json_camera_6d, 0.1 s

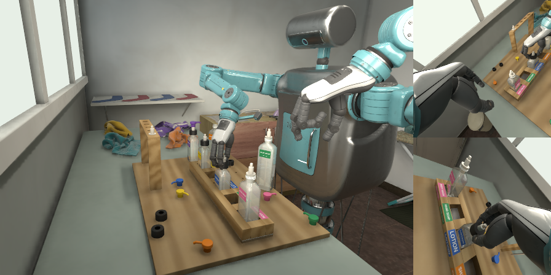R 51 81 839, -1 96 28, -54 23 -81, 24, tips 14 26 124, 24 67 125, 6 64 125. L 209 -6 515, -2 88 47, 100 1 3, 25, tips 15 -19 124, 15 -74 125, 7 -44 74. Base. Camera 447, 2 -96 -28
{"right": {"position": [0.051, 0.081, 0.839], "rotation": [0.842, 0.162, -0.514, -0.539, 0.231, -0.810], "gripper": 0.024, "thumb": [0.014, 0.026, 0.124], "index": [0.024, 0.067, 0.125], "middle": [0.006, 0.064, 0.125]}, "left": {"position": [0.209, -0.006, 0.515], "rotation": [-0.023, -0.472, 0.881, 0.999, 0.010, 0.032], "gripper": 0.025, "thumb": [0.015, -0.019, 0.124], "index": [0.015, -0.074, 0.125], "middle": [0.007, -0.044, 0.074]}, "base": [0.000, 0.000, 0.000]}

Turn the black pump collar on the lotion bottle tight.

{"right": {"position": [0.050, 0.082, 0.838], "rotation": [0.483, 0.251, -0.839, -0.876, 0.125, -0.466], "gripper": 0.010, "thumb": [0.017, 0.045, 0.119], "index": [0.023, 0.057, 0.122], "middle": [0.005, 0.057, 0.122]}, "left": {"position": [0.209, -0.006, 0.515], "rotation": [-0.024, -0.473, 0.881, 0.999, 0.010, 0.032], "gripper": 0.025, "thumb": [0.015, -0.018, 0.124], "index": [0.015, -0.074, 0.125], "middle": [0.007, -0.044, 0.074]}, "base": [0.000, 0.000, 0.000]}
